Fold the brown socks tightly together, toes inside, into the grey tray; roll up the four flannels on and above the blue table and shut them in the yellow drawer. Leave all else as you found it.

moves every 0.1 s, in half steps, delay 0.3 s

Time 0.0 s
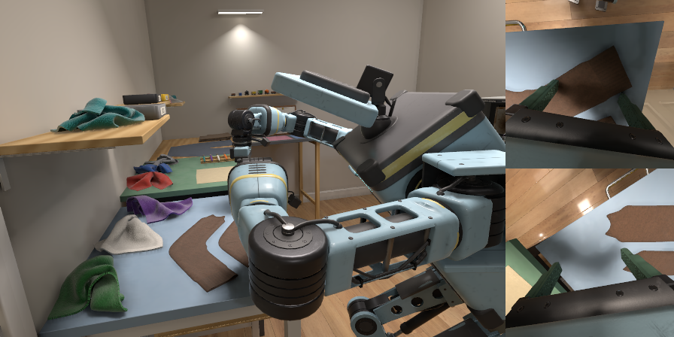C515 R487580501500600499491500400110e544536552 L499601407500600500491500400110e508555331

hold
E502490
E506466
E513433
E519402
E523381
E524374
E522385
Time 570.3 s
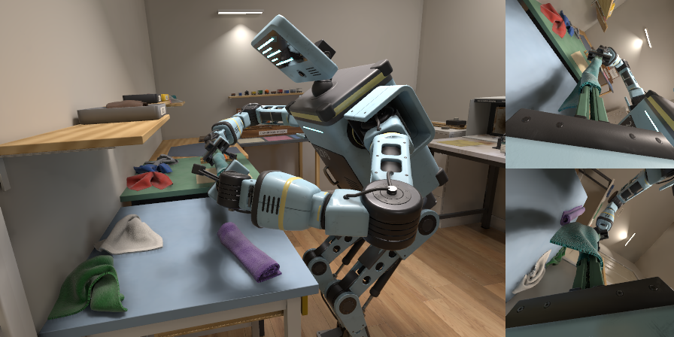C515 R464560507521512403566425505003e495529621 L475560456479512597563426523004e557557371

R500498500506504469500e495484493 L500500498506496469500
R500500500505504475500 L500500498505498476500
R500500500503502484500 L500500500503498484500
hold
R500500500500500498500
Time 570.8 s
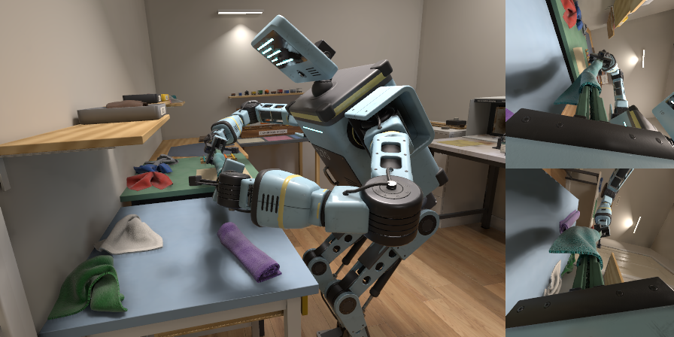C515 R464560507521512403538408497003e494525620 L475560455480512597534408519004e556554370

hold
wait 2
B500502500
B500507500
B500514500
B500521501
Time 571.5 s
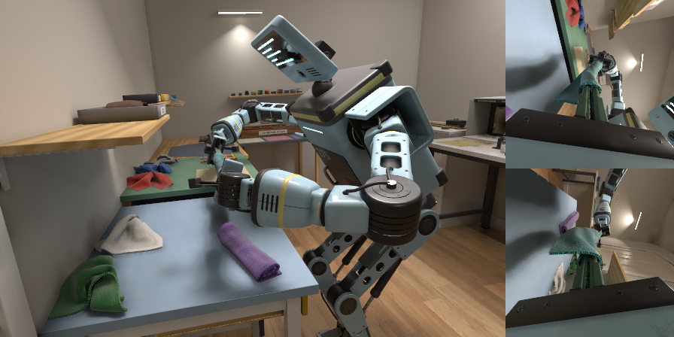C515 R464560507521512403535407496003e494525620 L475560456480512597531407518004e556554370

B500527501
B500530501
B500533500
B500534500
B500534501
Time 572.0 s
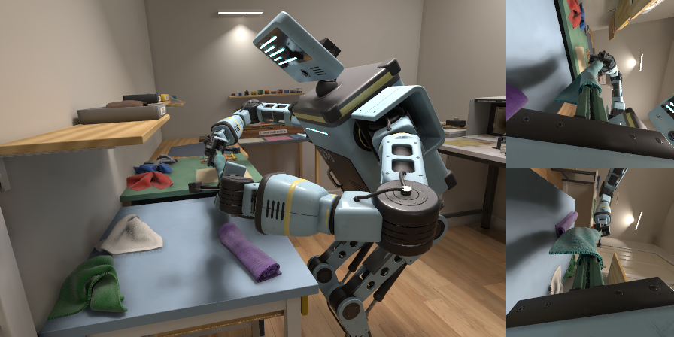C515 R466560497521512403535407496003e495525611 L477560445479512597531407519004e558554361

B500532501
B500528501
B500524500
B500520500
B500514500
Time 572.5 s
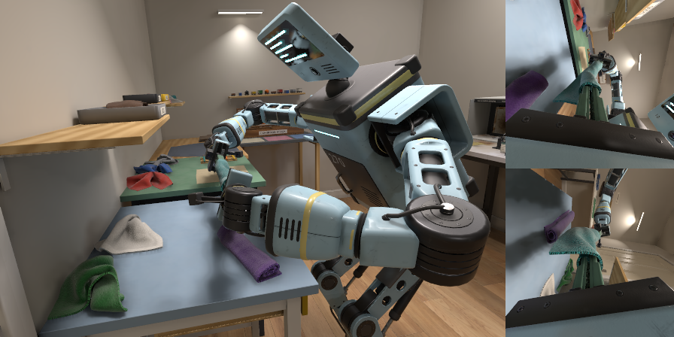C515 R470560478521512403535407496003e499525593 L481560427479512597531407518004e562554343

B500507501
hold
hold
hold
hold
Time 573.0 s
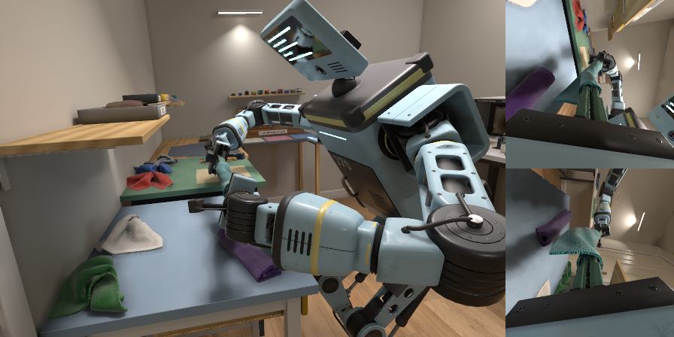C515 R472560470521512403535407496003e501525584 L483560419479512597531407519004e564554334

R498500498 L498500498
R491502494 L491502492
R482504488502500498500 L481502486500500498500
R470506477504502499500 L470506475
R462508469506502499500 L462508465500500498500
